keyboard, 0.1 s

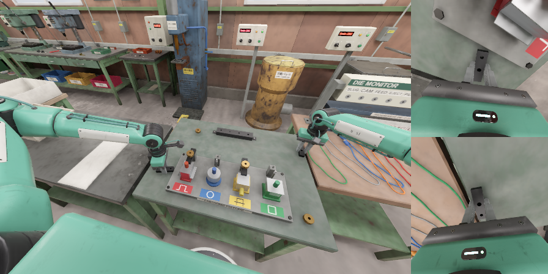R 504 544 475, 0 100 0, -92 0 38, 22. L -189 544 361, 0 100 0, 6 0 -100, 22. Base. Camera 557, 0 69 73, 100 0 0

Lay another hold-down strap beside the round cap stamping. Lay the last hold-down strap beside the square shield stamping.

R> a4 r11 s3 x22 L> r5 x22
